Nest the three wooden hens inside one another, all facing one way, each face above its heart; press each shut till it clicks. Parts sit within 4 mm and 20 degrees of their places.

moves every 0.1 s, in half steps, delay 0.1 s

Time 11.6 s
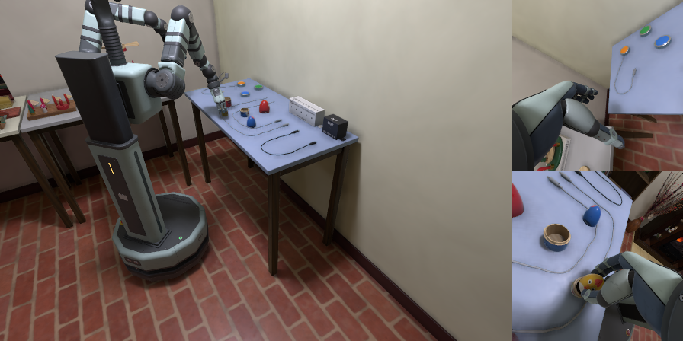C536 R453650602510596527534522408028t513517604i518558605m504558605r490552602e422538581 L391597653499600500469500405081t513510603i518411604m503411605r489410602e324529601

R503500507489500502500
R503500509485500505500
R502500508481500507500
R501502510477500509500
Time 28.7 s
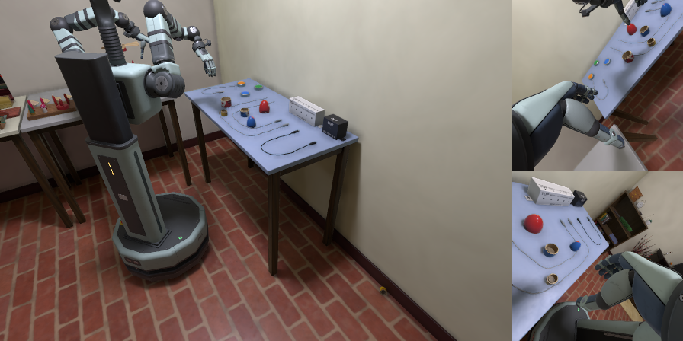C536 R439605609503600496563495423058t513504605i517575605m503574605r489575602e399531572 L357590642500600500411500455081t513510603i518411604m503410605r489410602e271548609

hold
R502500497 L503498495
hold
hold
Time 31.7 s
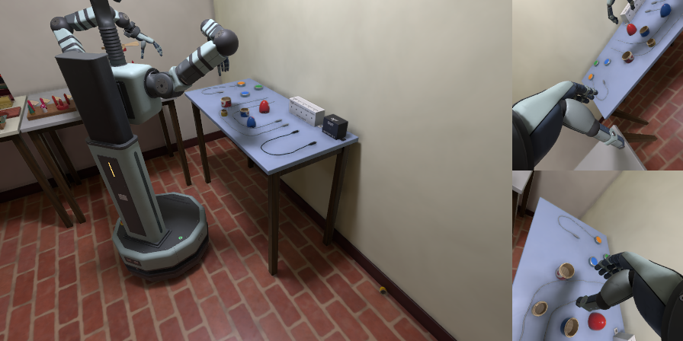C536 R454605616500600500506500600058t513504605i517575605m503574605r489575602e475555528 L357590641500600500411500455081t513510603i518411604m503411605r489410602e271548609

R497500498501420498500
R498498499501426498500
R499498497501432498500
R498498499500446500500
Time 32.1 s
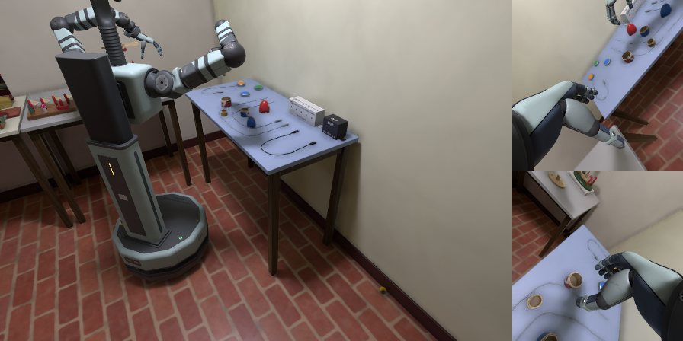C536 R454605616500600500452500588058t513504605i517575605m503574605r489575602e480564530 L357589641500600500411500455081t513510603i518411604m503410605r489410602e271548609

R498500499500462500500
R498498499500478500500
hold
hold
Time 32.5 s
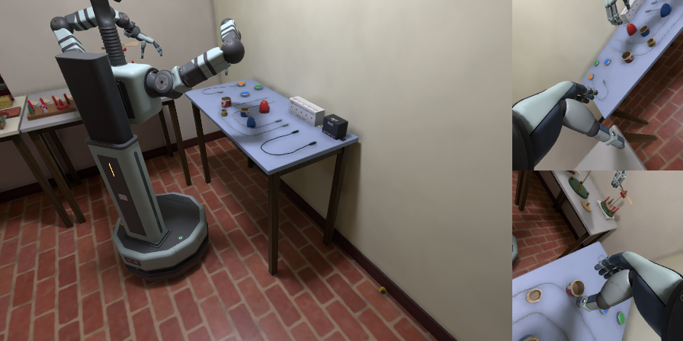C536 R454605616499600500428500570058t513504605i517575605m503574605r489575602e479561534 L357590642500600500411500455081t513510603i518411604m503411605r489410602e271548609

hold
B499499500
B497495498
B495489496
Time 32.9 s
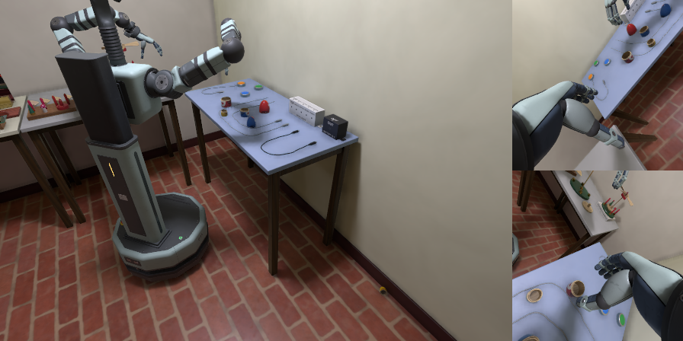C536 R454604616500600500428500569058t513504605i517575605m503574605r489575602e479561534 L357590641500600500411500455081t513510603i518411604m503411605r489410602e271548609

B491483494
B488477493
B485471491
B482465489
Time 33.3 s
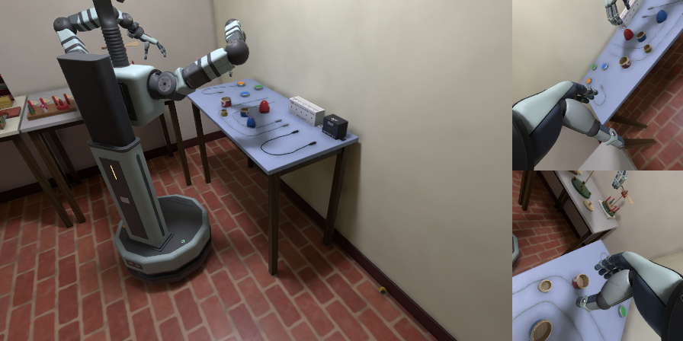C536 R461604608500600500429500571058t513504605i517575605m503574605r489575602e484561527 L365590635500600500410500457081t513510603i518411604m503411605r489410602e277548605

B479461487
B477456485
R501500496 B475452484
B473448483
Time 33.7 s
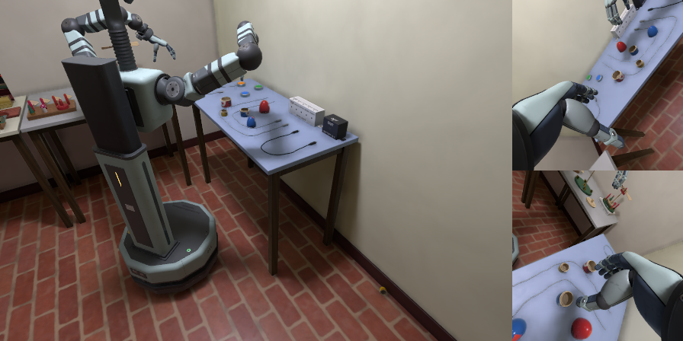C536 R478604589500600500432500574058t513504605i517575605m503574605r489575602e496561509 L383590621500600500408500460081t513510603i518411604m503411605r489410602e293548595

B471445482
B468440480
B467438480
B466436479
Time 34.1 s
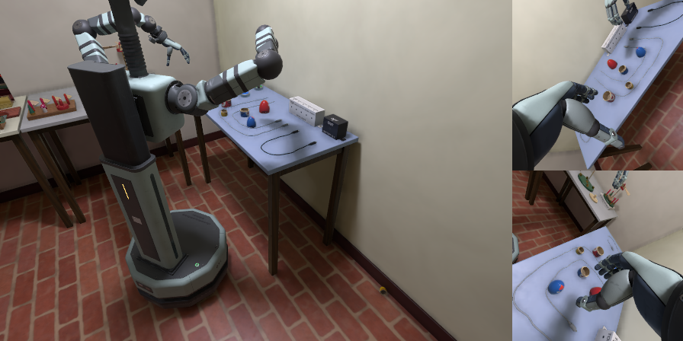C536 R499605563500600500436500577058t513504605i517575605m503574605r489575602e513561483 L406590600500600500406500465081t513510603i518411604m503410605r489410602e314548579

B465435478
B464434478
B465434478
B465434478
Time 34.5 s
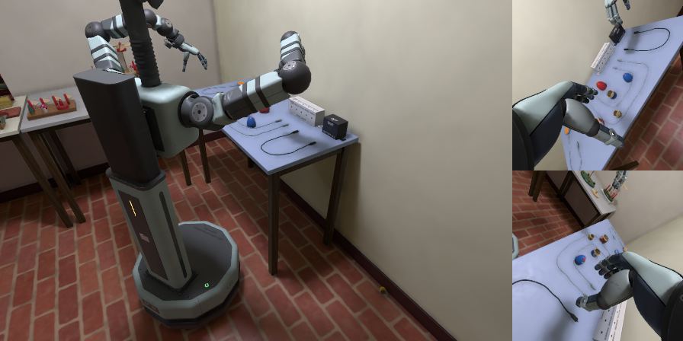C536 R523605531499600500441500581058t513504605i517575605m503574605r489575602e530561450 L432589573500600500404500471081t513510603i518411604m503410605r489410602e339548559

B465434478
B464435479
B466437480
B468439480
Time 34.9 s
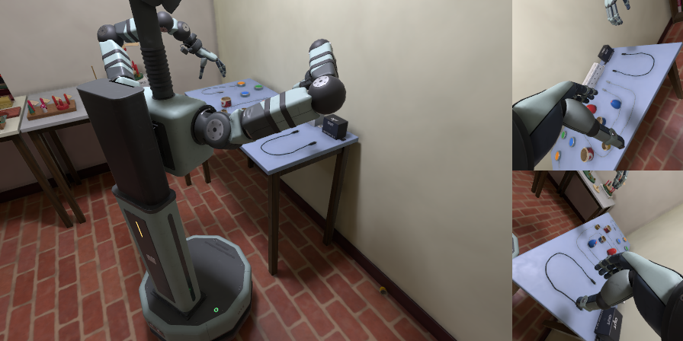C536 R544605497499600500447500585058t513504605i517575605m503574605r489575602e546561416 L456589545500600500403500477081t513510603i518411604m503410605r489410602e362548537

B470442481
B471445482
B472449483
B474452484
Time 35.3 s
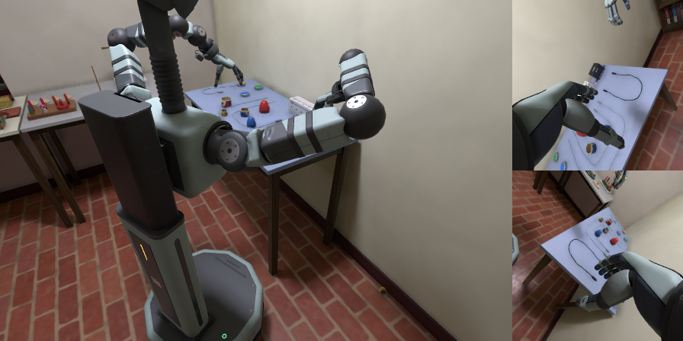C536 R560605467499600500451500587058t513504605i517575605m503574605r489575602e559561385 L476590520500600500401500483081t513510603i518411604m503410605r489410602e381548517

B477457486
B480462487
B483467489
B486472491
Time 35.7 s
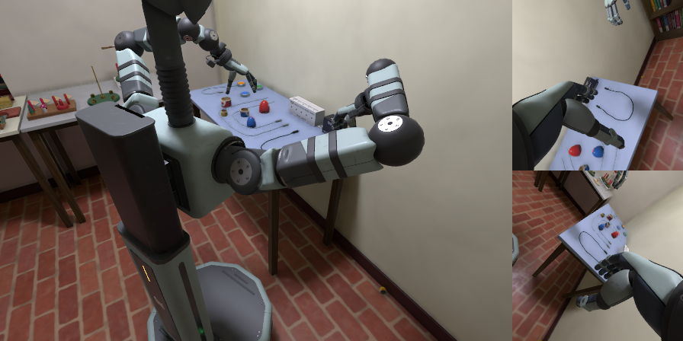C536 R571605444499600500455499589058t513504605i517575605m503574605r489575602e567561361 L489589500500600500401500487081t513510603i518411604m503410605r489410602e395548500

B489478493
B491484494
B494489496
hold
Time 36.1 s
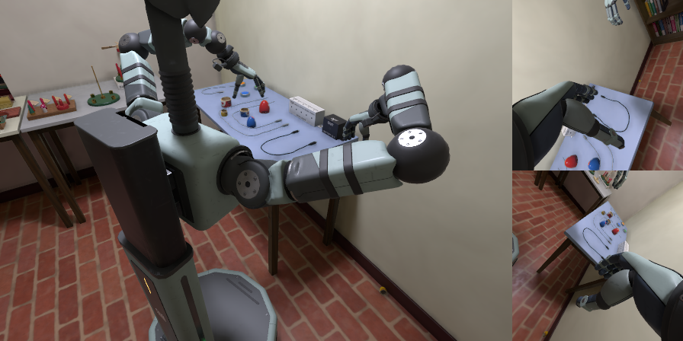C536 R576605433499600500457500590058t513504605i517575605m503574605r489575602e571561349 L495589490500600500401500489081t513510603i518411604m503411605r489410602e402548491

hold
hold
hold
hold
